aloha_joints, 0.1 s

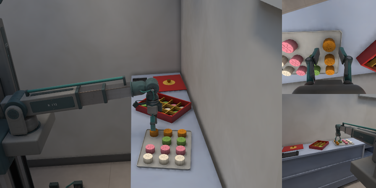R joints -1 95 110 110 0 -94 11, 728 6 66, 0 0 -100, 19 98 0, 58. Torso joints 600. Base. Camera 671 -1398 938, 0 90 -44, 100 -3 -6
[-0.010, 1.650, 0.110, 0.110, -0.001, -1.647, 0.198, 0.61, 0.600, 0.000, 0.000, 0.000]

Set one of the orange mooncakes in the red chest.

[-0.010, 1.637, 0.109, 0.109, -0.001, -1.634, 0.198, 0.61, 0.600, 0.000, 0.000, 0.000]
